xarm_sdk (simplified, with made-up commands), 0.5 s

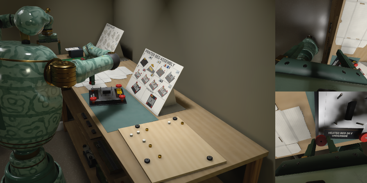R 530 3 76, 0 0 -100, -55 -84 0, 36. L 463 286 239, 0 0 -100, 78 -62 0, 110. Base. Camera -659 -1074 720, 78 48 -41, 53 -85 1
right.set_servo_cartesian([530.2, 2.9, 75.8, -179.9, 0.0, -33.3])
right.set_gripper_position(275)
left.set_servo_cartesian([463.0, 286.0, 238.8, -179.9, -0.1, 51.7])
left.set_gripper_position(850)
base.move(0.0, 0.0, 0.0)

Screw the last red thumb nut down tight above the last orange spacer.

right.set_servo_cartesian([530.4, 2.1, 59.4, -179.9, 0.1, -33.3])
right.set_gripper_position(3)
left.set_servo_cartesian([462.9, 285.8, 238.9, -179.9, -0.1, 51.7])
base.move(-0.1, -0.2, 0.0)
